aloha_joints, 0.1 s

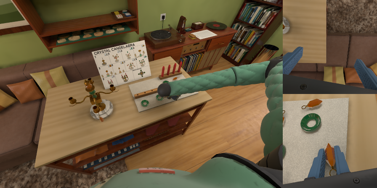R joints 76 53 -112 122 -145 104 141, 625 -389 34, 32 -62 -72, -89 -45 -1, 19. L joints 21 109 -8 109 113 -95 16, 539 597 556, 0 0 -100, 0 100 0, 110. Torso joints 748. Base. Head -9 50. Camera 136 -68 706, 63 -8 -78, -16 -99 -4
[0.359, 1.907, -0.144, 1.909, 1.981, -1.664, 0.279, 1.00, 1.332, 0.928, -1.962, 2.126, -2.538, 1.807, 2.465, 0.18, 0.748, 0.000, 0.000, 0.000, -0.163, 0.875]

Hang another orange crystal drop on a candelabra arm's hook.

[0.373, 1.907, -0.157, 1.908, 1.979, -1.664, 0.277, 1.00, 1.360, 0.906, -1.955, 2.138, -2.500, 1.836, 2.469, 0.00, 0.748, 0.000, 0.000, 0.000, -0.163, 0.875]
